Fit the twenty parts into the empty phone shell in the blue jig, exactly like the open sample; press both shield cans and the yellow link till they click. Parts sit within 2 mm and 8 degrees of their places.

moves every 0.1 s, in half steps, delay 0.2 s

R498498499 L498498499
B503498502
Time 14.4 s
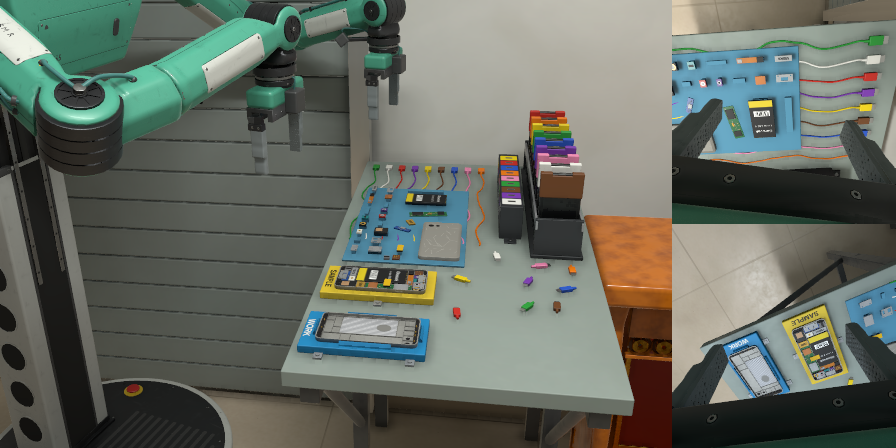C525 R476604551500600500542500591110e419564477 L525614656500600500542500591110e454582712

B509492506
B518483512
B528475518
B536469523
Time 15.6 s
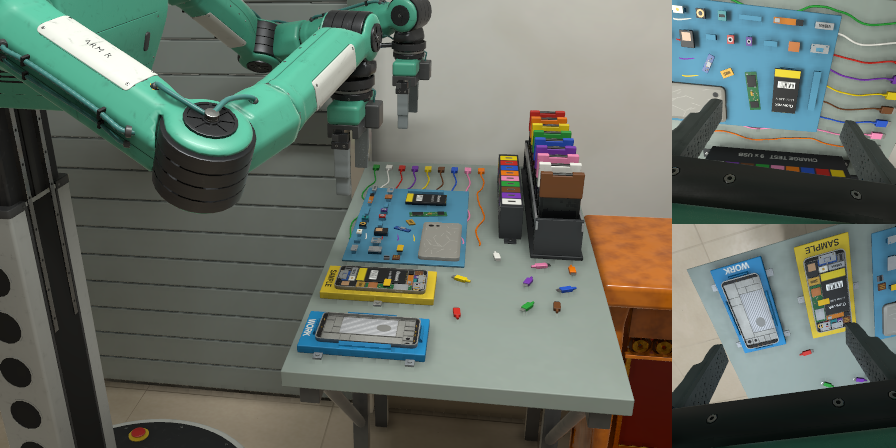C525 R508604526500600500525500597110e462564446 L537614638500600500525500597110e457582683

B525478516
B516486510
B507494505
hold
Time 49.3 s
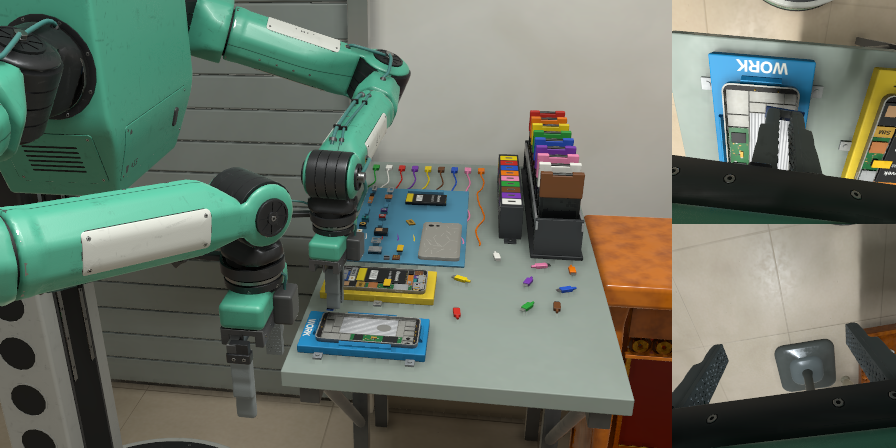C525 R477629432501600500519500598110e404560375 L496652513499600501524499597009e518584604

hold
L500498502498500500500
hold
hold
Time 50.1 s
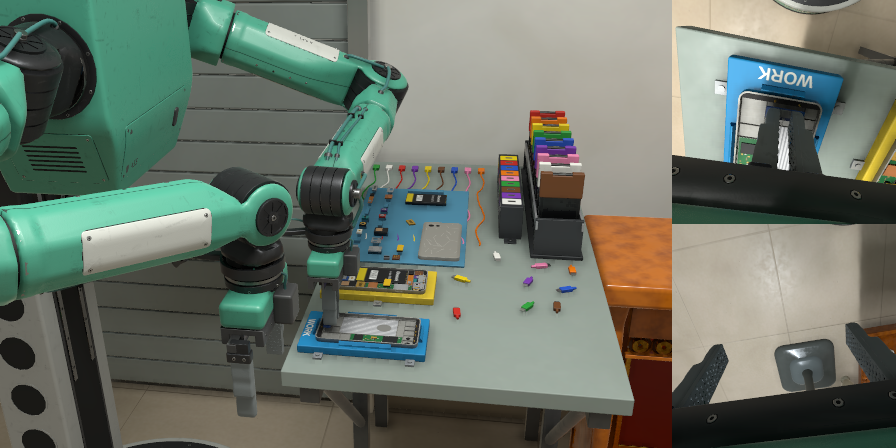C525 R477629432501600500519500598110e404560375 L495656511500600500518500598009e516589599

L498508502
L498506502
hold
hold
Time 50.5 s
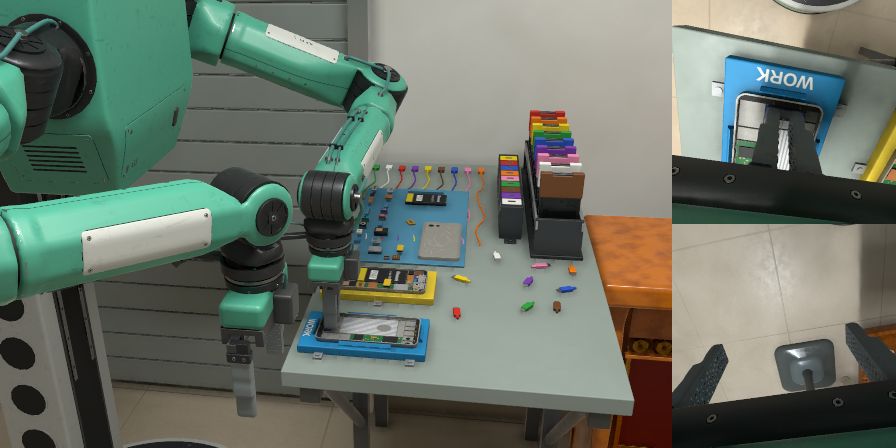C525 R477629432501600500519500598110e404560375 L495658511500600500518500598009e516590600

hold
hold
L496502502
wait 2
L498500504
hold
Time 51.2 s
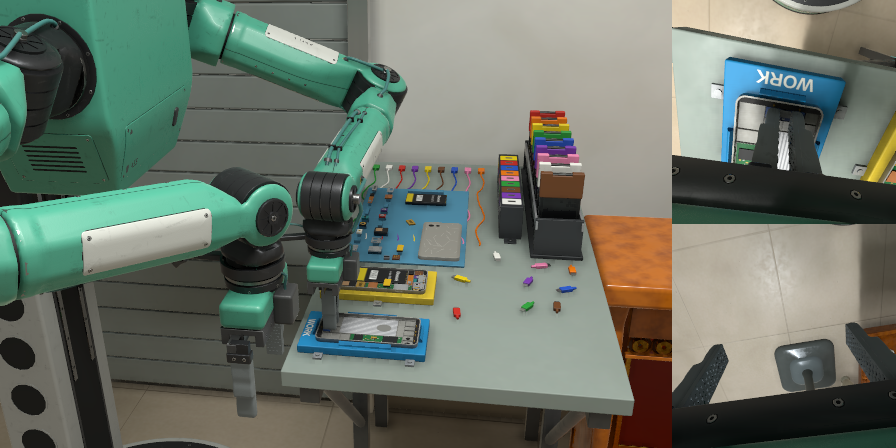C525 R477629432501600500519500598110e404560375 L495658511500600501518500598009e516590599

hold
hold
hold
L500498500
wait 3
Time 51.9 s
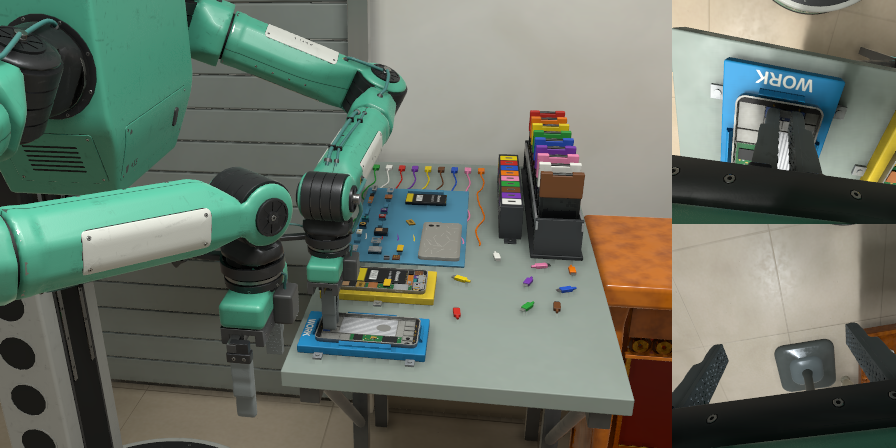C525 R477629432501600500519500598110e404560375 L495658511500600501518500598009e516590600

hold
hold
hold
hold
L498498504500500500504
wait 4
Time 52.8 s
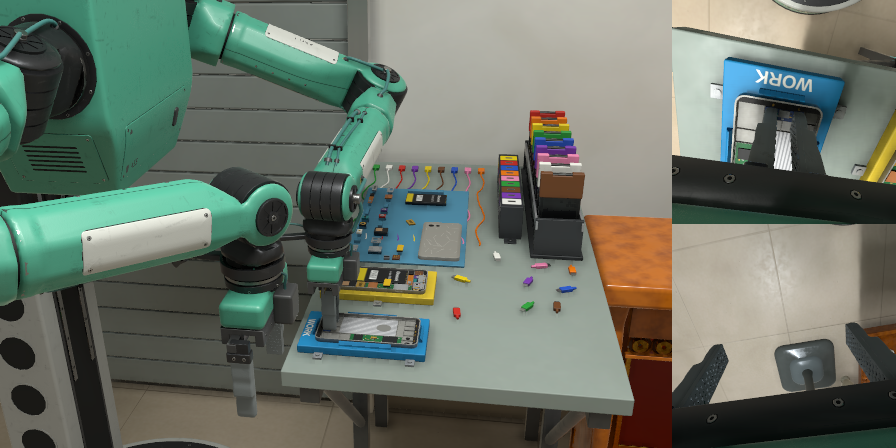C525 R477629432501600500519500598110e404560375 L495658511500600501518499598013e516590600

hold
L500492502
L500480502
L498478502
hold
L498496502
hold
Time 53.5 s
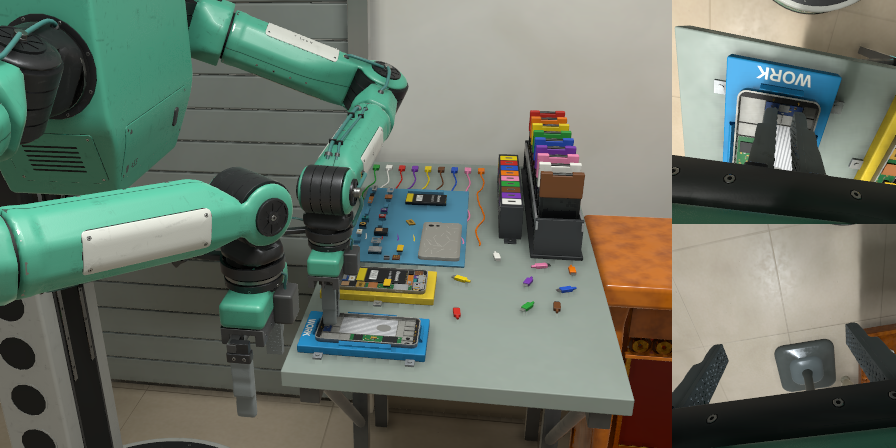C525 R477629432501600500519500598110e404560375 L495655511500600500518500598013e516589600

hold
L502484520500500500508
L506472542
L511472574e503474572
L513480598e497472596
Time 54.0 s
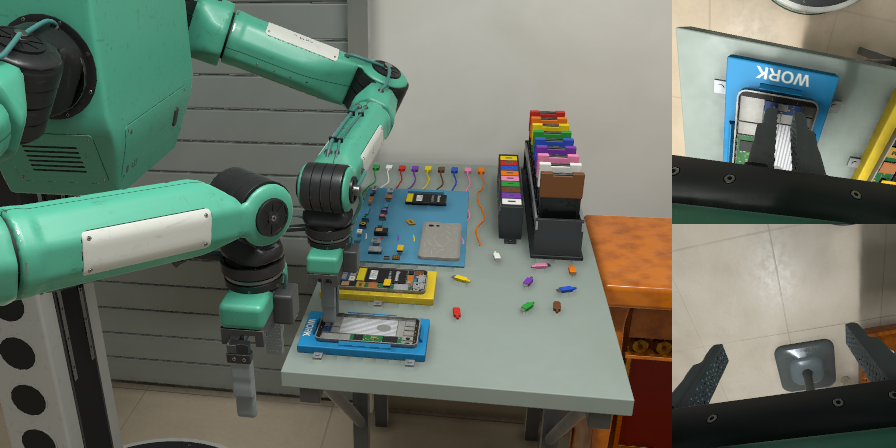C525 R477629432501600500519500598110e404560375 L495654512500600501518499598021e517588601

L515488612e489474612
L517494614e479478616
L517498616e469476618
L517498616e461472616
